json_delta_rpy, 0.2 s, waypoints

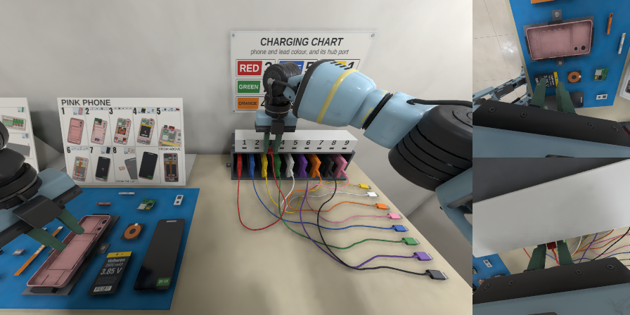R 641 -112 136, -1 0 -100, -1 -100 0, 22. L 364 320 127, 0 0 -100, 94 -34 0, 21. Base. Head 0 37. Camera 217 0 425, 80 0 -61, 0 -100 0

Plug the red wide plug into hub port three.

{"right": {"position": {"x": 0.7, "y": -0.2, "z": -0.5}, "grip": 0.00}, "left": {"position": {"x": -0.2, "y": 0.0, "z": -0.2}, "rotation": {"roll": 0.4, "pitch": 0.5, "yaw": -0.6}}, "base": {"forward": 0.1, "left": 0.1, "turn_left": 0.0}}
